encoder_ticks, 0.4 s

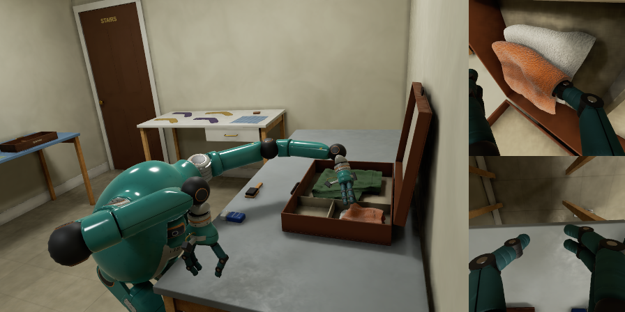R joints 137 91 -82 120 -66 96 55, 431 -254 930, 0 -1 -100, -100 -8 0, 47, tips 0 -33 145, 12 31 147, -12 32 147. L joints 109 77 -75 56 -48 64 90, 714 344 859, 38 -54 -75, 6 82 -57, 84, tips 0 7 144, 12 -94 136, -12 -94 136. Torso joints 313. Base. Camera 916 -888 1506, -47 82 -31, 88 46 -10
3604,3081,1117,3411,1295,3137,2672,47,0,-33,145,12,31,147,-12,32,147,3285,2920,1191,2685,1501,2775,3071,84,0,7,144,12,-94,136,-12,-94,136,313,0,0,2048

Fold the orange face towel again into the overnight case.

3604,3081,1117,3411,1295,3137,2672,47,0,-33,145,12,32,147,-12,31,147,3287,2937,1186,2751,1488,2741,3114,84,0,7,144,12,-95,135,-12,-94,135,313,0,0,2048
